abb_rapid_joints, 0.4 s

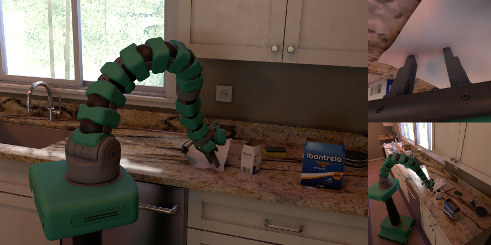R joints -34 13 23 29 54 -11 -69, 593 187 16, 51 3 -86, -5 100 0, 40. Torso joints 422. Camera -260 -1191 619, 44 86 -26, 89 -45 3
MoveAbsJ [-34.0,13.2,22.8,29.3,54.1,-11.5,-68.9], vmax, fine, tool0;
g_MoveTo 40.3;
Set_torso [422.3];

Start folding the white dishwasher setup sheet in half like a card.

MoveAbsJ [-36.7,13.7,23.0,28.3,59.0,-11.9,-68.3], vmax, fine, tool0;
